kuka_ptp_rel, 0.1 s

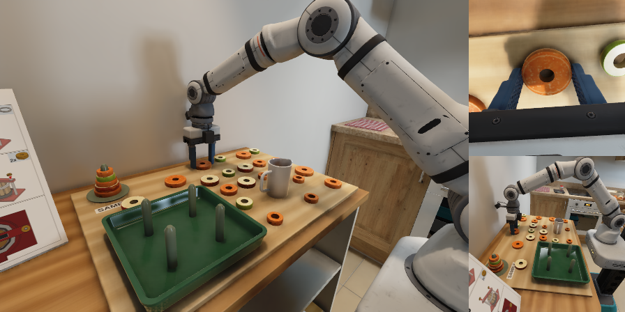R joints -10 43 74 0 62 10, 695 117 28, -1 1 -100, 0 -100 -1, 59. Torso joints 457. Base. Camera 120 501 306, 69 -63 -34, -66 -75 4

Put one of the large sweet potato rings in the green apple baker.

PTP_REL {A1 -0.31, A2 -0.99, A3 0.03, A4 -0.01, A5 0.96, A6 0.32}
GRIP(55.0)
